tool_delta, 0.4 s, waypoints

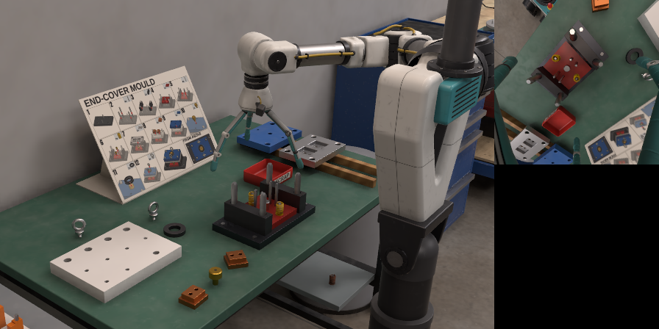R 36 727 1588, 0 100 0, -92 0 38, 175, tips 0 -124 183, 107 62 182, -107 62 182. Base. Camera 1735, 1 42 91, 100 -3 0

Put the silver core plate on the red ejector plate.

R451499480499500498500t500513508i489493508m511493508 B500500500
